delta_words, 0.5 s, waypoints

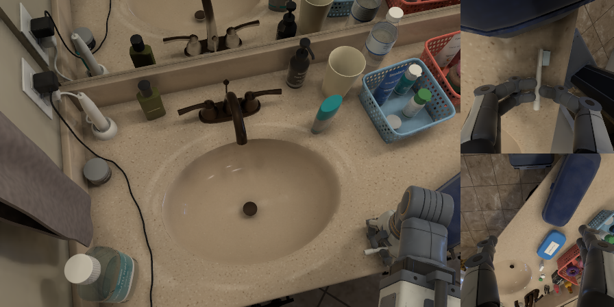R 626 606 208, 0 100 0, -85 0 53, 126, tips 0 -75 146, 12 74 147, -12 74 147. L 322 859 116, 2 99 -14, 21 -14 -97, 2, tips 0 11 129, 12 -8 130, -12 -9 130. Camera 859, -1 93 37, 100 1 0

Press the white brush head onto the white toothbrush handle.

R right 0 L left 4 up 1 away 24 tipaway 5 cw 1 tipleft 1 open 1t500501500i500499500m500499500
